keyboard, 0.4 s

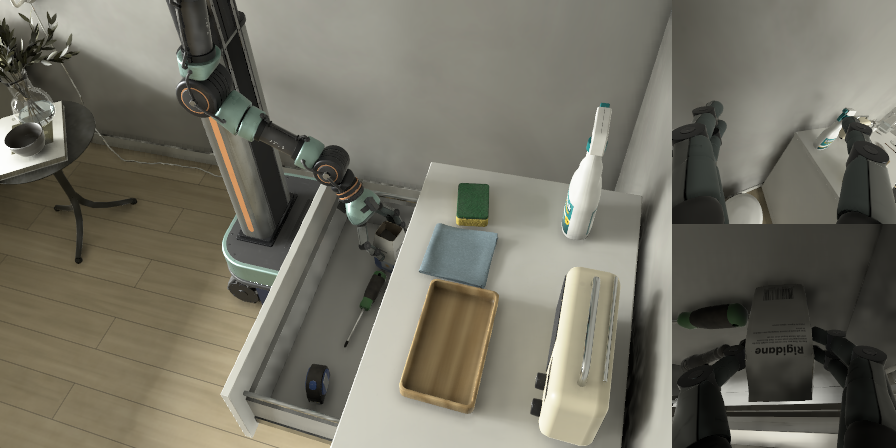R -20 1201 923, 47 82 -33, 56 0 83, 59, tips 0 -41 145, 12 35 146, -12 35 146. L 412 737 1319, 61 17 -77, -71 -32 -63, 126, tips 0 75 145, 12 -74 147, -12 -74 147. Camera 1275, -9 77 63, 99 12 0

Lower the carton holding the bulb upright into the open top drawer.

R> r22 s1 z13 thumb 0 -8 0 index 0 11 0 middle 0 11 0
